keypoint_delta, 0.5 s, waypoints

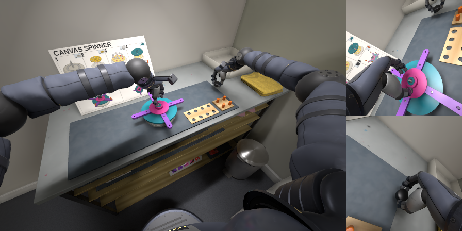R 265 445 675, 1 100 0, -42 0 91, 28, tips 16 24 124, 24 67 126, 6 67 125, -10 40 60, -21 40 55. L -70 391 458, 0 100 0, -19 0 -98, 48, tips 15 -15 125, 24 -78 125, 7 -79 126, -10 -41 66, -21 -39 59. Base. Camera 1357, 0 74 68, 100 0 0

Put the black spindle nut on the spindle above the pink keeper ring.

R440440460499500516501500484t501518495i499491498m500490497r500501497l500501497 L460420470507500494493500506t500500500i500500500m500500500r500500500l500499499 B500500500
